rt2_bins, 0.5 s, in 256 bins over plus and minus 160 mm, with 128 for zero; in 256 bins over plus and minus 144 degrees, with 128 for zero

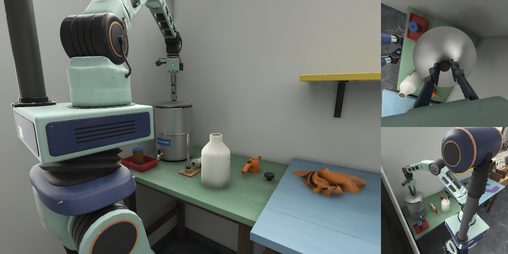R 545 323 337, 0 0 -100, 71 71 0, 30. Base. Camera -176 -486 388, 71 68 -20, 69 -72 -1

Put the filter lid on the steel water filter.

0 127 129 121 128 128 128 254 128 128 128
